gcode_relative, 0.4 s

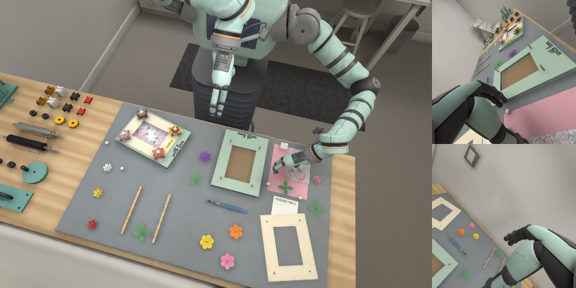R 476 53 415, 0 0 -100, 100 0 0, 81, tips 13 -10 103, 18 89 104, 3 90 105. L 457 301 81, 1 -1 -100, -43 90 -1, 64, tips 13 4 104, 17 -72 106, 3 -73 105. Base. Camera 866 120 911, -46 -9 -88, -25 97 4

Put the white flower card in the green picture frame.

T2 G91 G1 X-58.6 Y59.2 Z-27.2 A-0.3 B0.2 C-21.6 S54.4
T2 M100 (thumb) -0.1 -3.1 1.0
T2 M100 (index) 0.0 2.6 0.0
T2 M100 (middle) 0.0 2.6 -0.1
